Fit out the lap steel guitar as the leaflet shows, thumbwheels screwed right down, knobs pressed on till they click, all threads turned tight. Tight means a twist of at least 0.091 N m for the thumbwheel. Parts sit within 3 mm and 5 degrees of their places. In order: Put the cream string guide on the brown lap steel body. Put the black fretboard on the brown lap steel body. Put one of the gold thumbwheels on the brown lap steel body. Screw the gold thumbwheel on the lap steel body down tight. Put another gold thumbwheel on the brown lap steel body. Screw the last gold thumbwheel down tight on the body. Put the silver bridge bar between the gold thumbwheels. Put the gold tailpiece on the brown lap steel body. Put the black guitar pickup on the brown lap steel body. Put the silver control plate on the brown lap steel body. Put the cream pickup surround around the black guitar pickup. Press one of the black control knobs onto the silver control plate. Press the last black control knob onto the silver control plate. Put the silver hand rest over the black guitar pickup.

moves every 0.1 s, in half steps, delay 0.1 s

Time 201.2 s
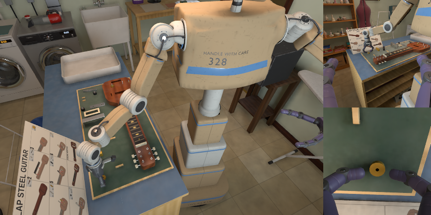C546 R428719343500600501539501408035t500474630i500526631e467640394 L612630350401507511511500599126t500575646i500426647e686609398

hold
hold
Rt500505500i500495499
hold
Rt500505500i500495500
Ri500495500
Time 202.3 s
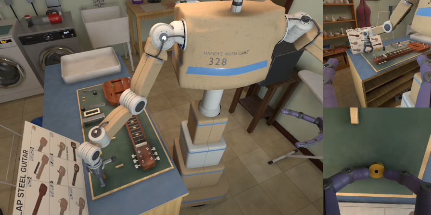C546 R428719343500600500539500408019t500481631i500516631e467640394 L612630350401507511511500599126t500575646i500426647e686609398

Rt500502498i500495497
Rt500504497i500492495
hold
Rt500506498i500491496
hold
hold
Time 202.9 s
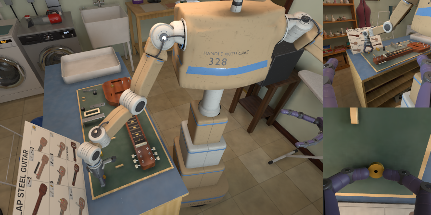C546 R428719343500600500539500408019t500481630i500516631e467640394 L612630350401507511511500599126t500575646i500426647e686609398

R501490504t500506497
R501478504
R501458501
R501438501
R501418501
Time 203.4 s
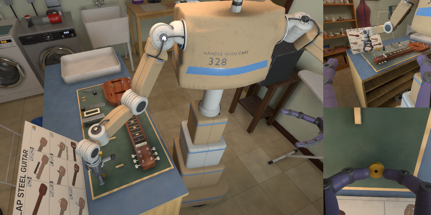C546 R428711343500600500539500408011t500484629i500512629e469642396 L612630350401507511511500599126t500575646i500426647e686609398

R503410503t500504499i500494498
R503412503i500496499
R501434501t500502503i500499504
R500468500t500502503i500499504
R500490503t500504502i500498503
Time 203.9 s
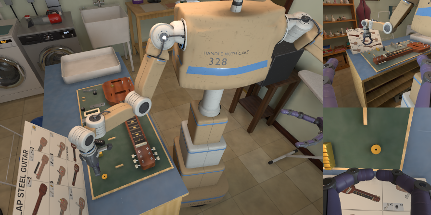C546 R428694343500600500539500408001t500488630i500506630e472642394 L612630350401507511511500599126t500575646i500426647e686609398

Rt500505500
Rt500505500
Rt500501499i500498499
R504518504t500502498i500495497
R507546507
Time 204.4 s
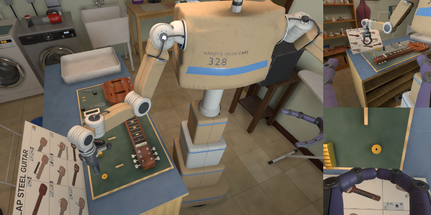C546 R428695343500600500539500408000t500492630i500505631e472642394 L612630350401507511511500599126t500575646i500426647e686609398

R510558510t500499499i500499498
R510552510t500491502i500510500
R507534507t500484500i500519500
Rt500484501i500520501
R501500501
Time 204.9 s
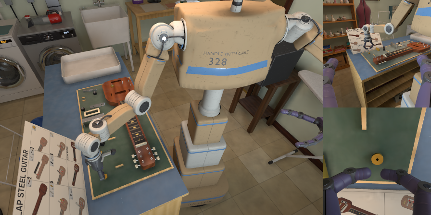C546 R429707345500600501539500408026t500477631i500520631e472644397 L612630350401507511511500599126t500575646i500426647e686609398

hold
hold
R500510503t500500499
R500532503
R500542503i500500499
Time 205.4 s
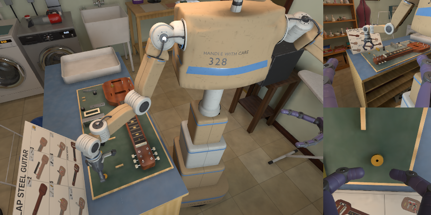C546 R429710345500600501539500408036t500473631i500526631e471643397 L612630350401507511511500599126t500575646i500426647e686609398

R501540501
R503534503
R500524503
R500512503
hold
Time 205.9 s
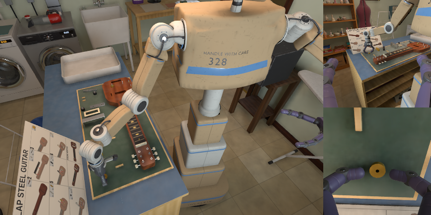C546 R429719345500600501539500408036t500473630i500526630e469642396 L612630350401507511511500599126t500575646i500426647e686609398

hold
Rt500505500i500495500
R503498503
hold
Rt500503500i500495500
Ri500495501
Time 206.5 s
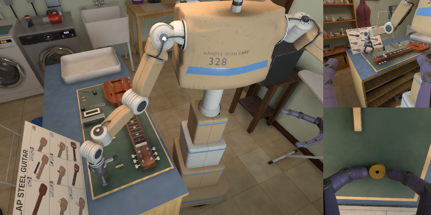C546 R429719345500600500539500408026t500478630i500521630e469642397 L612630350401507511511500599126t500575646i500426647e686609398

Rt500503500
Rt500503500i500495500
Rt500504500i500499500
Rt500504500
Rt500500498i500497498
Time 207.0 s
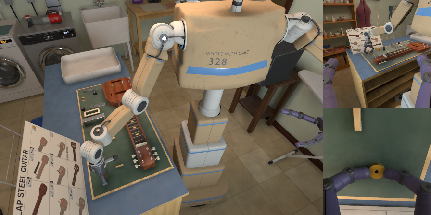C546 R429719345500600500539500408018t500482631i500517631e469642397 L612630350401507511511500599126t500575646i500426647e686609398

Rt500501497i500493496
R501496501t500503497i500489495
Ri500491496
Rt500506498
Rt500506497
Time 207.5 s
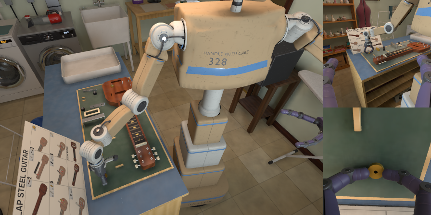C546 R429719345500600500539500408018t500481630i500515630e469642397 L612630350401507511511500599126t500575646i500426647e686609398

hold
hold
R501488501
R501478501
R503458503
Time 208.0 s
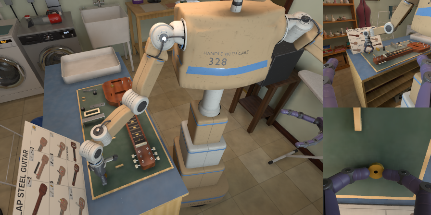C546 R429717344500600500539500408018t500481630i500515630e469642397 L612630350401507511511499599126t500575646i500426647e686609398

R501438504
R500418503
R501408501
R501412501
R501424501
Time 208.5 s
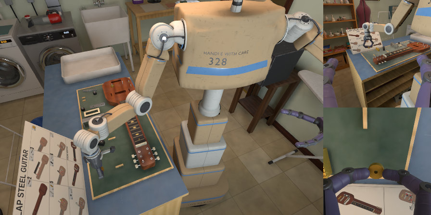C546 R429697345500600500539500408018t500481630i500515630e474644396 L612630350401507511511500599126t500575646i500426647e686609398

R501454501
R501482501
hold
hold
B500500499
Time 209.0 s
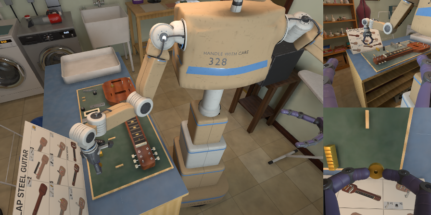C546 R429692345500600500539500408018t500481630i500515630e474643394 L612630350401507511511500599126t500575646i500426647e686609398

B497500492
B490501480
B484501466
B478502453
B473503441
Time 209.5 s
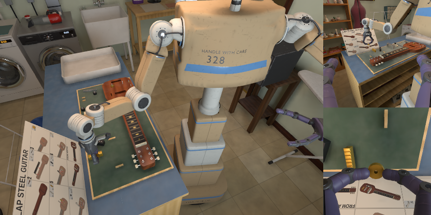C546 R421692364500600500530500405018t500481630i500515630e470643409 L604630353402507521521499598126t500575646i500426647e682609394

B469503432
B467503427
B466503426
B466504425
B468504431
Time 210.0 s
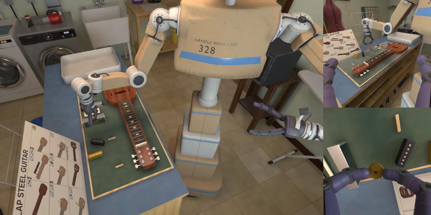C546 R406692422500600500504500400018t500481630i500515630e466643453 L580630364411507545545500589126t500575646i500426647e666609382

B471503438
B477502450
B483501462
B489501475
hold
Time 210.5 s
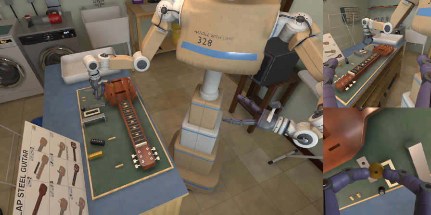C546 R406692461500600500487500401018t500481630i500515630e469643481 L566630374420507560560500580126t500575646i500426647e654608377

hold
hold
hold
hold
hold
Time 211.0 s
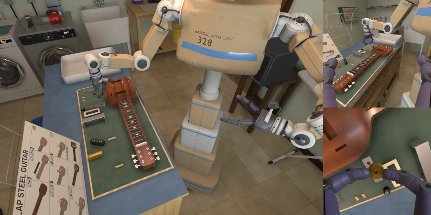C546 R406692462500600500487500401018t500481630i500515630e469643482 L566630374420507560560499580126t500575646i500426647e654609378

hold
hold
R512496522500486500500
R520498542500470500500
R524498549500464500500
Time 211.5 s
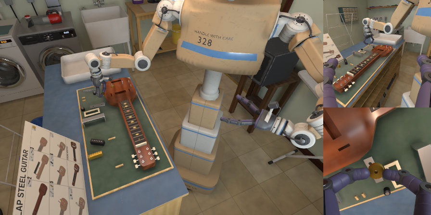C546 R408692466500600500497500400018t500481630i500515630e471644482 L566630374420507560560499580126t500575646i500426647e654609378

R522498547500464500500
R520498542500462500500
R519498537501462499500
R520498536501462499500
R517498536500464500500
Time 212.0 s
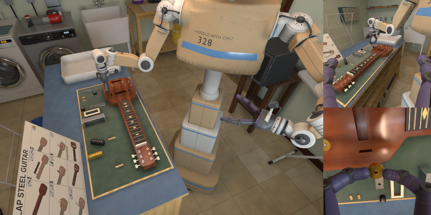C546 R412692476500600500532500405018t500481630i500515630e476647483 L566630374420507560560500580126t500575646i500426647e654609378

R517498536500464500500i500493497
R517498533500462500500
R517498533501462499500
R514498533501464499500
R516498535500464500500
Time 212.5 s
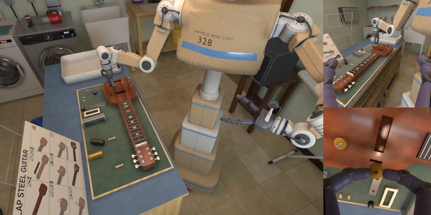C546 R416692485500600500562500421018t500481630i500516631e479648482 L567630374420507560560500580126t500575646i500426647e654609378

R517498533500462500500
R516496532500462500500
R516496535500462500500
R516498535500464500500e507504504
R517498536501462499500e512508510
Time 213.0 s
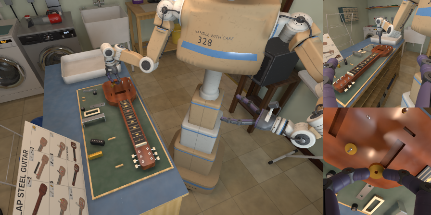C546 R420693494500600499585500448018t500481630i500516631e480648481 L567630374420507560560500580126t500575646i500426647e654609378

R517498536503462500500e512506510
R519498537500464500500e511504509
R520500539500464500500e510504507
R520502542500462500500e507504507
R521508546500462500500
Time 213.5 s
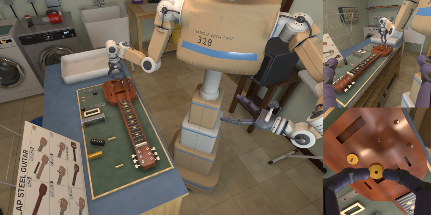C546 R425693504500600500598500480018t500481630i500516631e483650483 L567630374420507560560500580126t500575646i500426647e654609378

R521516546501466499500
R516526532501480499500
R508530517
R504520507501498501500
hold
